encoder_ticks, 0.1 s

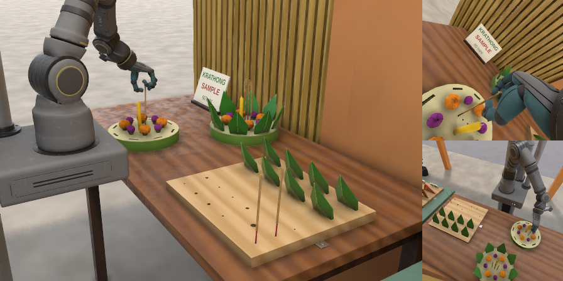R joints -14 23 44 121 95 -46 -66, 386 299 128, 10 0 -99, 99 7 10, 6, tips 15 26 90, 15 53 92, 6 36 62. Torso joints 558. Base. Camera -148 -1013 507, 48 80 -36, 86 -51 0
1888,2315,2543,3420,3125,1529,1299,6,15,26,90,15,53,92,6,36,62,558,0,0,2048

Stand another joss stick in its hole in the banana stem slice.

1919,2259,2572,3413,3207,1538,1220,6,15,26,90,14,53,92,6,36,62,558,0,0,2048
